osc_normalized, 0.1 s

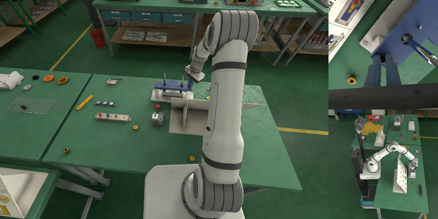R 644 -37 132, 3 7 -100, 79 61 7, 8. Base. Head -2 53. Camera -2 147 764, 60 -2 -80, -4 -100 0

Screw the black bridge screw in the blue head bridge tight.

[0.000, 0.000, 0.000, 0.004, 0.018, -0.351, 1.00, 0.000, 0.000, 0.000, 0.000, 0.000]
